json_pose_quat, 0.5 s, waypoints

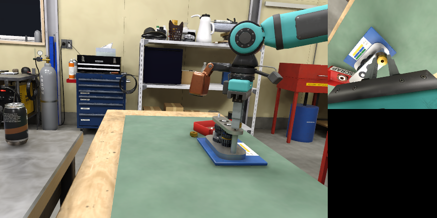R 465 -457 928, 0 0 -100, 78 62 0, 27. Camera 951 54 1098, -44 -87 -21, -90 44 5
{"arm": {"position": [0.465, -0.457, 0.928], "rotation": [0.000, 0.435, 0.900, -0.001], "gripper": 0.027}}

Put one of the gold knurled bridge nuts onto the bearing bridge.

{"arm": {"position": [0.466, -0.457, 0.926], "rotation": [-0.001, 0.893, 0.451, -0.001], "gripper": 0.000}}
